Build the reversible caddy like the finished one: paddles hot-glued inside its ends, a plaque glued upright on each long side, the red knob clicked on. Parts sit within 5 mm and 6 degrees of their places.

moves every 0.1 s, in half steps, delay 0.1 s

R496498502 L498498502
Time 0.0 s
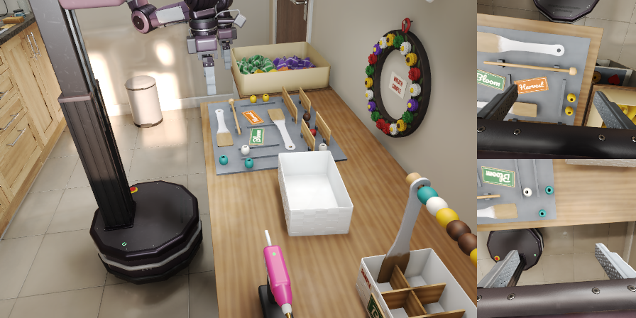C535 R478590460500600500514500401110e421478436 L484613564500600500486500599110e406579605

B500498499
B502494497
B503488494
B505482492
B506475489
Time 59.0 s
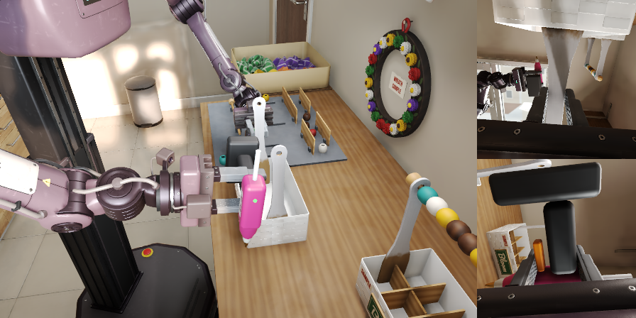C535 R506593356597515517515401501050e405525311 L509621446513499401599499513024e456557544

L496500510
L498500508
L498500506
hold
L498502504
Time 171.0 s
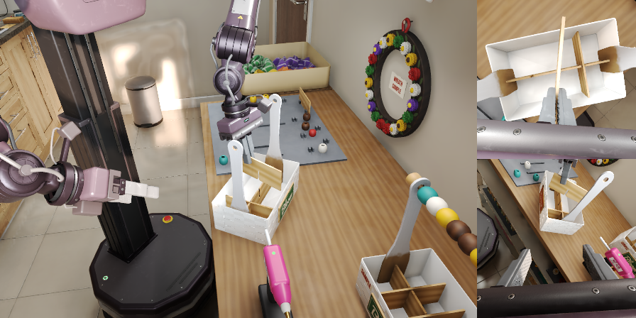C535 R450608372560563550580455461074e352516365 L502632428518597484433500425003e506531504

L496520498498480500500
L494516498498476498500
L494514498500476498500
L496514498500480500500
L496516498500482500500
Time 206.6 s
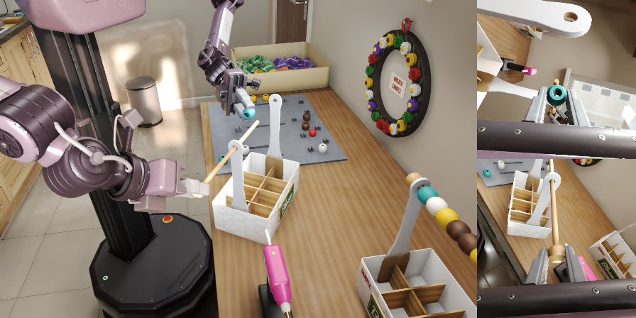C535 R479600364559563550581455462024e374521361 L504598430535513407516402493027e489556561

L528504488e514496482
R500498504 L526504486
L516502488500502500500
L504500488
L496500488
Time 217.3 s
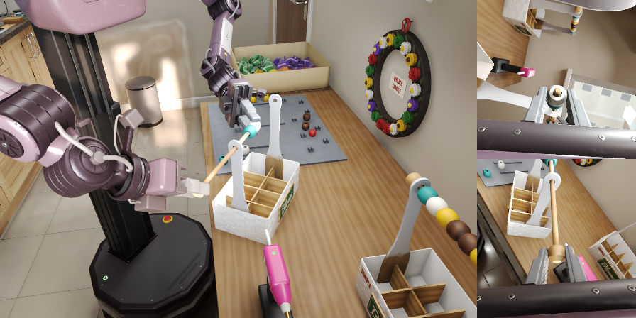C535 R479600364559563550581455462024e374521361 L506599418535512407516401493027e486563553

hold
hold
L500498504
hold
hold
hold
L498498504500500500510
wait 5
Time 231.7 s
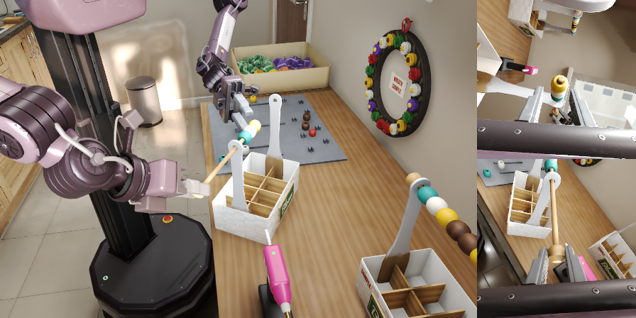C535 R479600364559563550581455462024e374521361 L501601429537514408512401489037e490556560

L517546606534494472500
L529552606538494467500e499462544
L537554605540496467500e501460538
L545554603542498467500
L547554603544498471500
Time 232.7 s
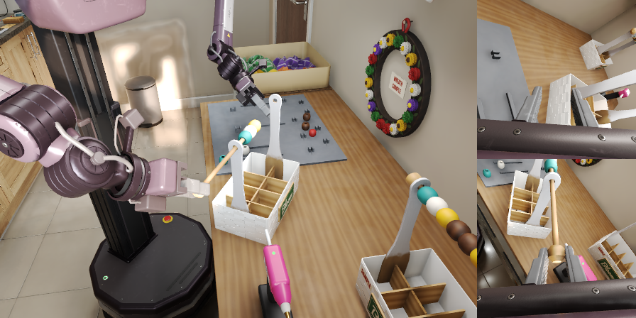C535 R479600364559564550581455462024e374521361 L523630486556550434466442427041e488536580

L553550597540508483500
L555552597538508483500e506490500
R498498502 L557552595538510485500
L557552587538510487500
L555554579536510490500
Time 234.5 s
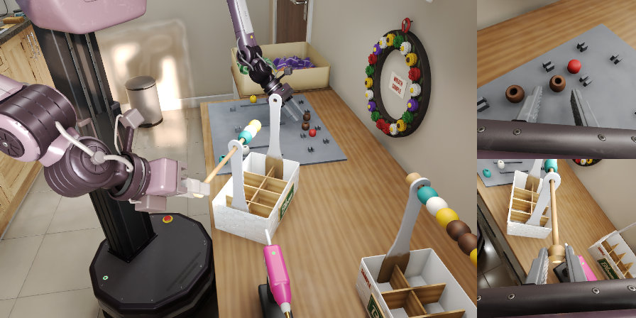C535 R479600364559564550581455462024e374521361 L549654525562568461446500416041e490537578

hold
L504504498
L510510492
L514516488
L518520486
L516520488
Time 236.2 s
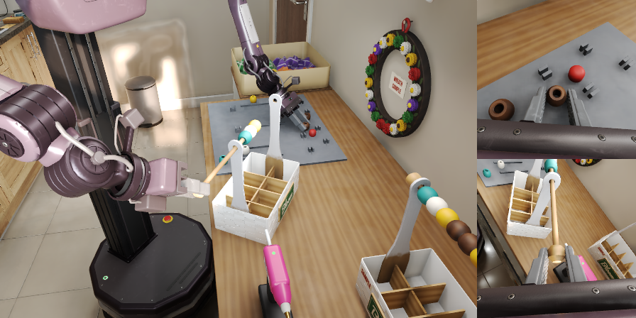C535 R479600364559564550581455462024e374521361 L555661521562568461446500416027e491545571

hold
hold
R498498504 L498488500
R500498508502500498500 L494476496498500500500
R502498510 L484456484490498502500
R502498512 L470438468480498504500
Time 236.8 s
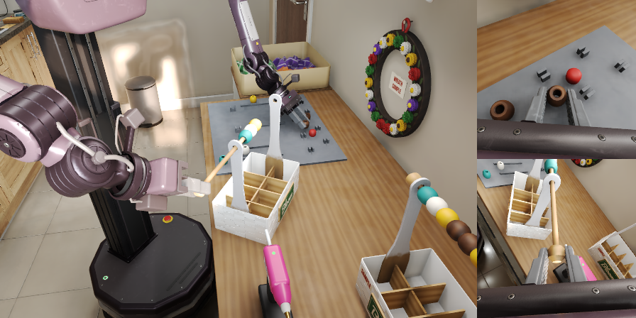C535 R480600365559563550580454462024e374521361 L554656519561568459447497415027e491541574

L451428443464496508500
R498498504 L435424419448494515500e494478520
L427426407438494519500e496490510
L423430399436496523500
L421434397438496527500
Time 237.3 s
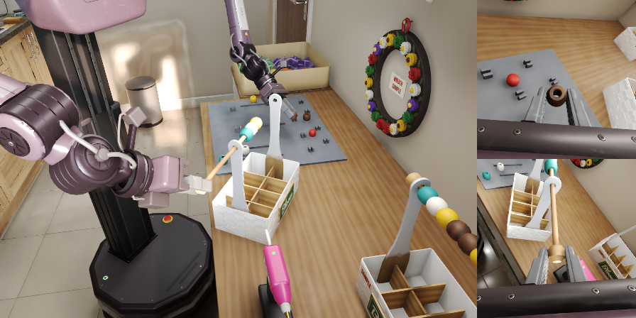C535 R480600366559563550580454462024e374522361 L536636497555551433456450426027e489536580

L421436399442498531500
R498498502 L421436401446498533500
L423432403452498533500
L427432405458498533500
L433430403462498535500e508522476
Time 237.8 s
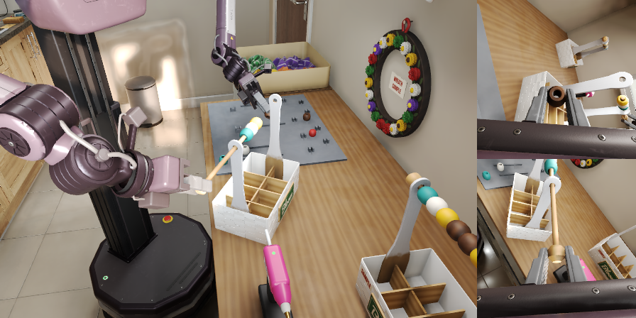C535 R480600366559563550580454462024e374521361 L515618469545529415480411459026e488541578

L439430399464500534500e512526468
L451432397468502532500
L467438394470502530500
L479446400474502526500
L489462424482502520500
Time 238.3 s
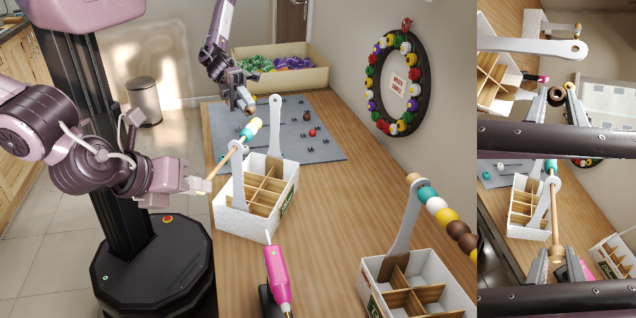C535 R480600366559563550580454462024e374521361 L503600440537515408510401488026e490550567

L497476452488502512500
L502490480494502506500
L500496498
hold
hold
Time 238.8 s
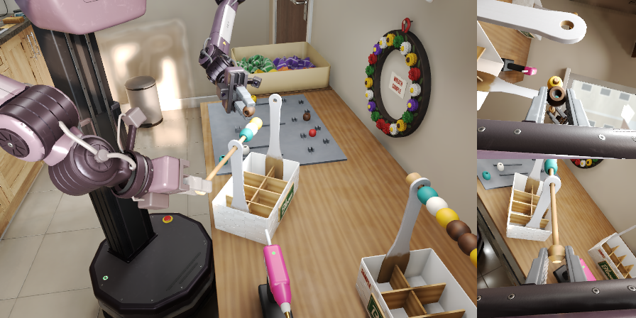C535 R480600366559563550580454462024e374521361 L503597433535512407516402493026e491553563

hold
hold
L500500504
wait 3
L506500500
L514502496
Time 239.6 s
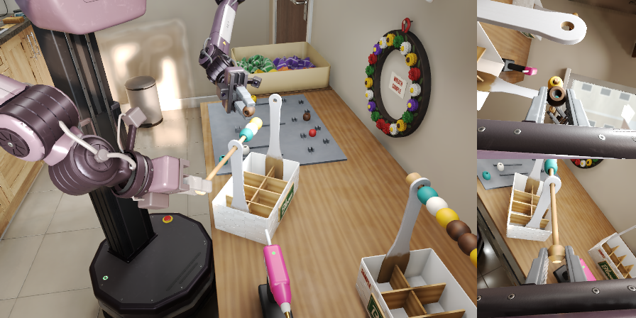C535 R480600366559563550580454462024e374521361 L504598433535512407516402493026e491553563

L524504488
L530506484
L526504484e512500480
L516502488
L504502490
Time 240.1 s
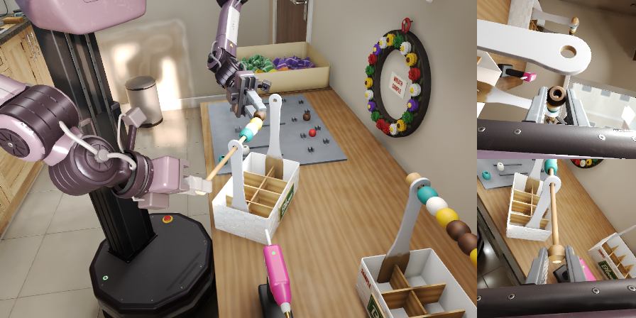C535 R480600366559563550580454462024e374521361 L510599429535512407516402493026e493553559

L496500488
L492498484
L490498482
L488500478
L486500476
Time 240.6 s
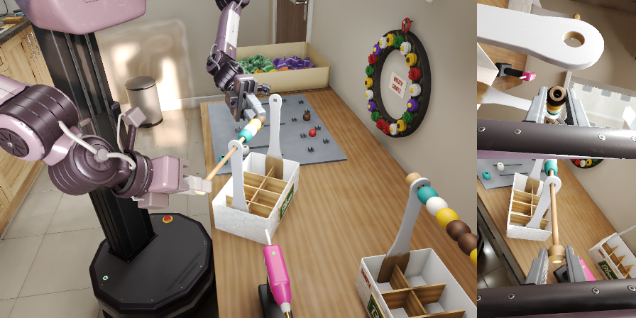C535 R480600366559563550580454462024e374521361 L508599422535512407516402493026e492556554

L488498482
L492498490
L496498496
hold
hold
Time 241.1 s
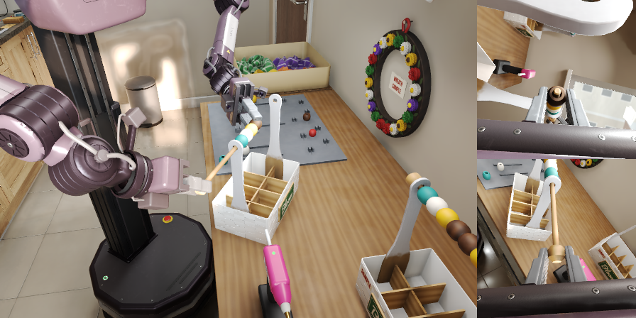C535 R480600366559563550580454462024e374521361 L507599420535513407516402493026e492558552

L500498504
hold
hold
R500498504 L500498504
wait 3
L498498504500500500512
hold
L500498502
R498496504500500500500 L500498502
hold
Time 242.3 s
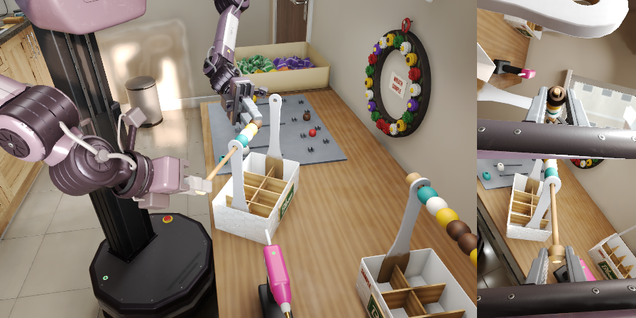C535 R480600366559563551580454462024e374521361 L507599420535513407516402493028e492557552

hold
L496498506
L490496512
L484498526
L479500542
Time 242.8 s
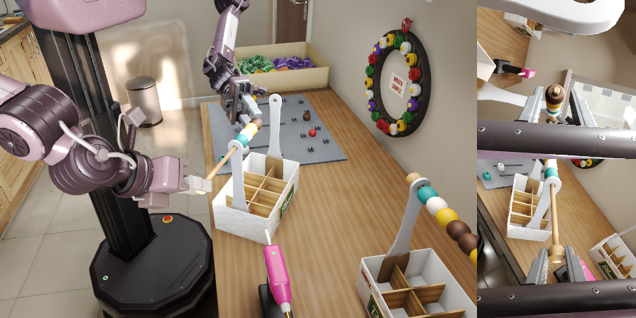C535 R480600366559563551581455462024e374521361 L506599421535513407516402492038e492557554

R500498504 L479506566502500498504
L485518590504496498500e493474554
L499528606510490496500
L514540612518486492500
L528548614524482490500
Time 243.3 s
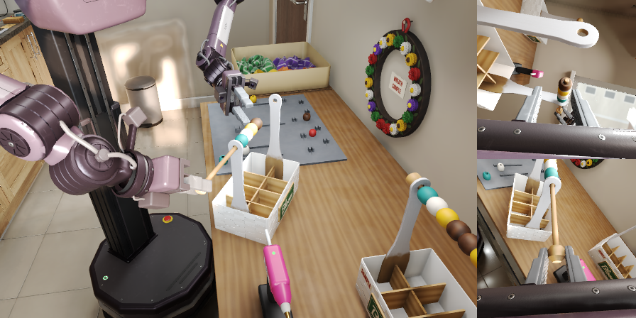C535 R480600367559563551581454462024e374521361 L503604444540518410514402487042e489550569

L540552611530478490500
L547556607536476490500
L553558605540476487500e498478520
L557560603546474487500
L563560603552470489500
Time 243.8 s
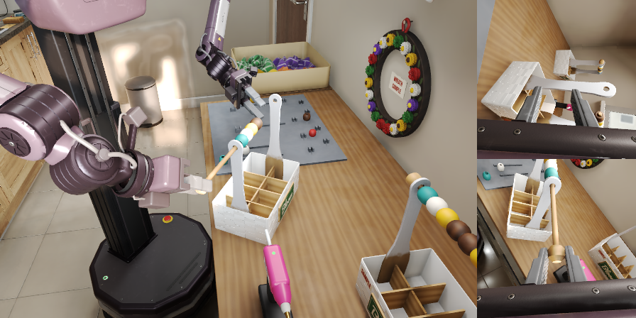C535 R480600367559563551581455462024e374522361 L516620474561539431509410457042e486543578

L563562605558470493500
L561560607564470495500
L562558609568468499500
L558558609570468503500
L557554607566472505500
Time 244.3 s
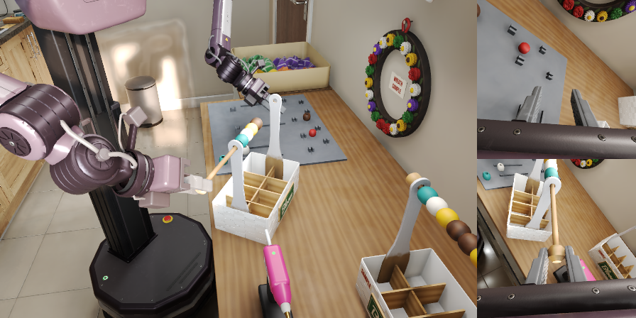C535 R480600367559563550581455462024e374522361 L534637504576563483524449418042e487544576

L553552605558476509500
L553550603548478509500
L551550595540482509500
L541542575528488508500
L529528552516492506500
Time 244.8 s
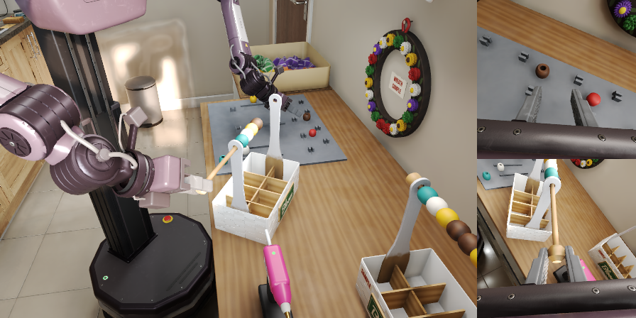C535 R480600367559563550581455462024e374522361 L549651532570565530544494410042e486550572

L516514528508496504500
L504504510
hold
hold
hold
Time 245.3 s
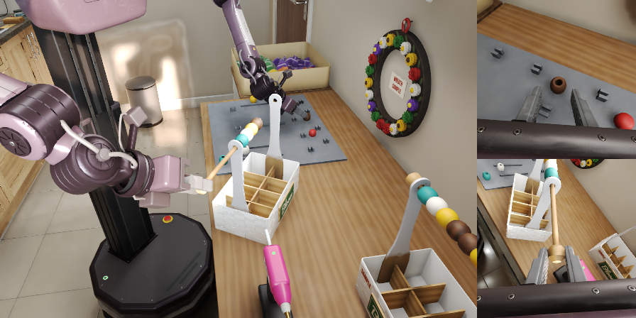C535 R480600367559563551581455462024e374522361 L552655537568565535546500411042e486552571

hold
hold
L498498496
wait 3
L504504504
L510510506
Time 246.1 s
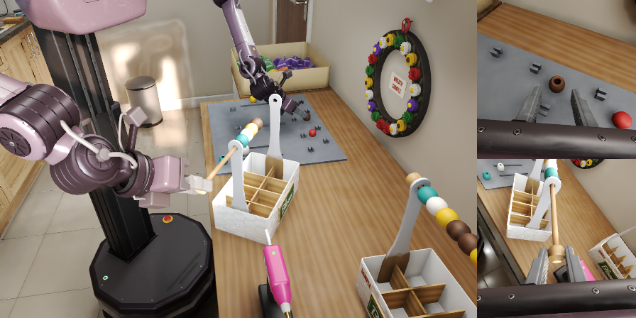C535 R480600367559563551581455462024e374522361 L552655536568565535546500411042e486552570

L518516508
L520520508
L518518510
L516514512
L512512508
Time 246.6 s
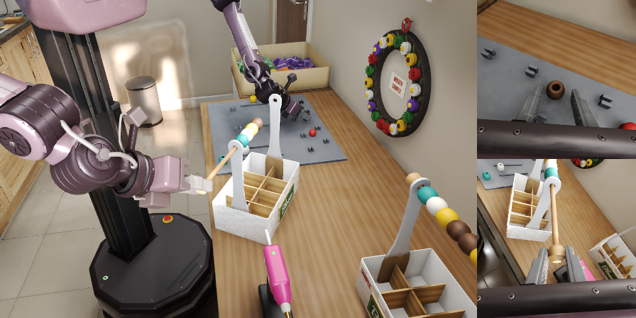C535 R480600367559563551581455462024e374522361 L558660539568565535546500411042e486555567

L506506504
L502502502500500498500
hold
hold
L498498500500500500481
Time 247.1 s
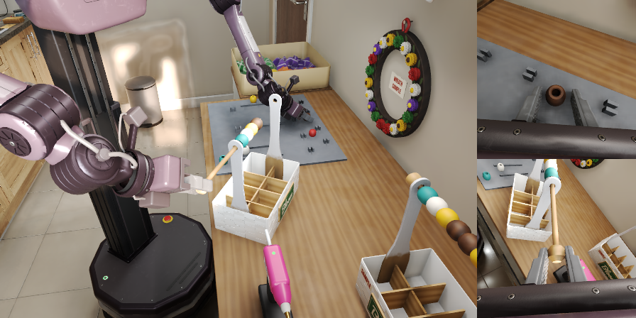C535 R480600367559563551581455462024e374522361 L559661539568564535546500411042e486556565

hold
hold
hold
hold
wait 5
R498498504 L498492500
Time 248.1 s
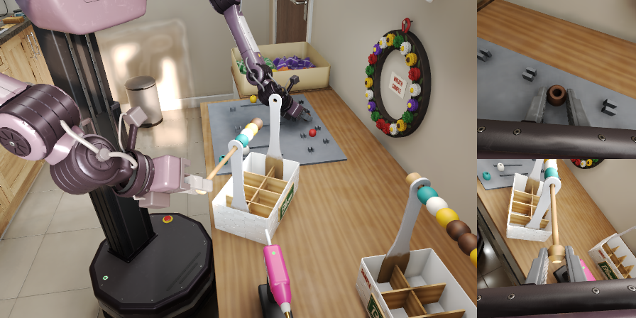C535 R480600367559563551581455462024e374522361 L559661539568564535546500411027e486556565

R500498508 L496482498
R502498512 L486466484
R506498518 L474450466498500500500
R506498520 L461440443490504496500
R506498518 L449436425482506492500
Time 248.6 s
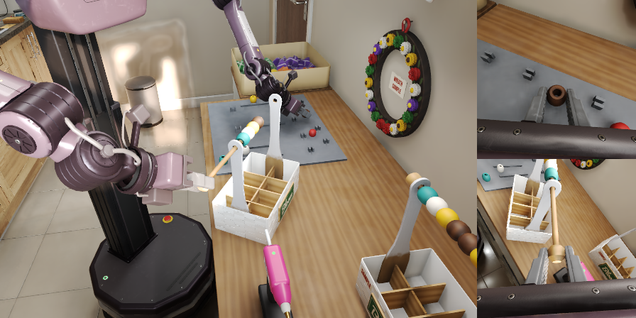C535 R482600369559563550581454462024e374522361 L555652533569564534546498411027e487551571

R504498514 L441434411474510490500
R502498512 L437436403466514488500
L435438403458516489500
L435440401452520489500
L433440399448522491500
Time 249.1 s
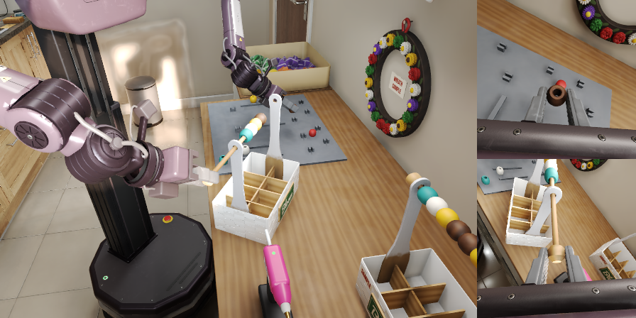C535 R483600372559563551581455462024e375522361 L538635508577564504533466412027e490544573

L431440397444524493500e504502492
L429440395438526495500e502502496
L427438393434530499500
L427436393430534505500
L431434393428536509500
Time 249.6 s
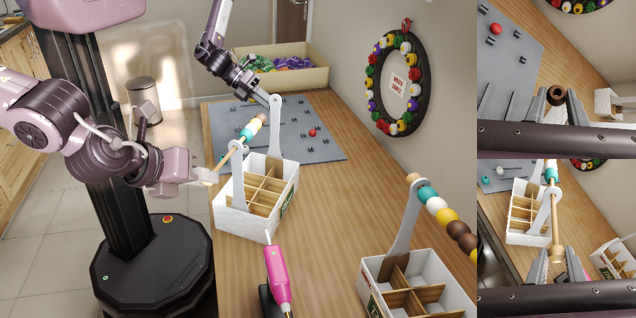C535 R483600372559563551581455462024e375522361 L517616476570546446512417445027e490544573

L438434391430540515500
L446434387436540517500e518504476
L464440390450534515500
L483450400466524512500
L495466426482514508500
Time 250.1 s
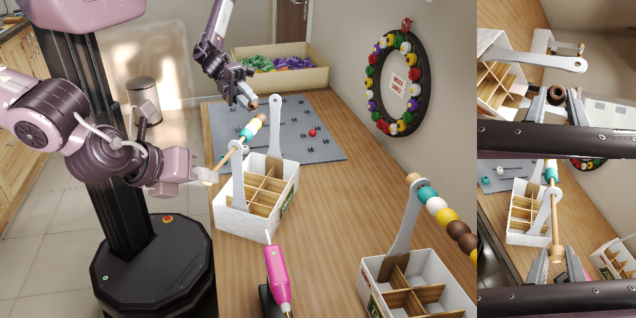C535 R483600372559563550581455462024e375522361 L506601448545518412514402487027e493547566

L501478454492506502500
L502490482
L500496498
hold
hold
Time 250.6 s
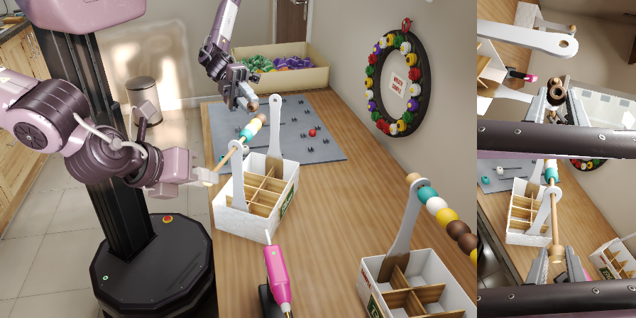C535 R483600372559563551581454462024e374522361 L506597439541513410516402492027e494548563

hold
hold
hold
L498498504
hold
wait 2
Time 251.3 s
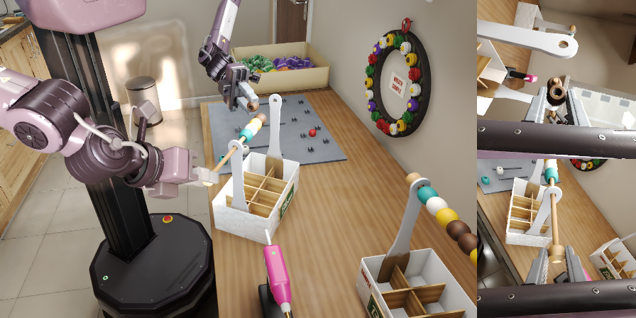C535 R483600372559563551581455462024e375522361 L506597439541513410516402492027e494548563

L506502498
L514504494
L524504490
L528506486
L524506484
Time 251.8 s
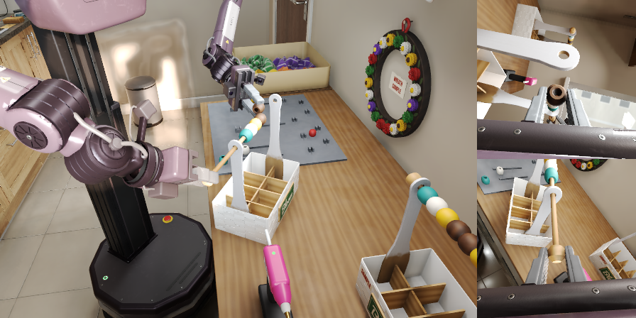C535 R483600372559563551581455462024e375522361 L511599437541513410516402492027e495548561

L516504486
L504502488
L496500488
L492498486
L490498482
